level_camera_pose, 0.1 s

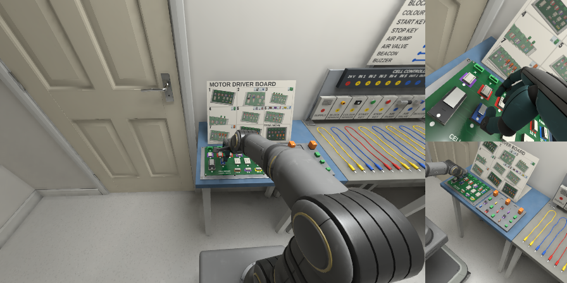R 47 492 459, -20 98 2, -1 -2 100, 12, tips 14 22 90, 15 56 91, 5 36 59. Base. Camera 550, 0 67 74, 100 0 0
R512623365480598502499498600012t500500500i500500500m500500500 B500500500

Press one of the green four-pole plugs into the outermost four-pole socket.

R522617366480598502499498600012t500500501i500501501m500500502
